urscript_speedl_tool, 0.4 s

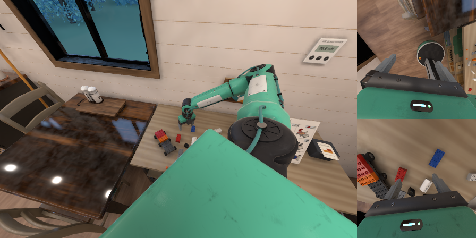R 58 693 534, 0 100 1, 92 -1 40, 84. L -502 297 -112, 0 100 0, 70 0 72, 110. Base. Head -46 49. Camera 798, 0 75 66, 100 0 0

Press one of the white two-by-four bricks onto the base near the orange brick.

speedl(in_tool([-0.083, 0.260, 0.032, -0.01, -0.02, 0.17]), a=5) # right
rq_move(59) # right
speedl(in_tool([0.000, 0.000, 0.000, 0.00, 0.00, 0.00]), a=5) # left
rq_move(0) # left
set_base([0.000, 0.000, 0.000])
set_head([0.00, 0.00])
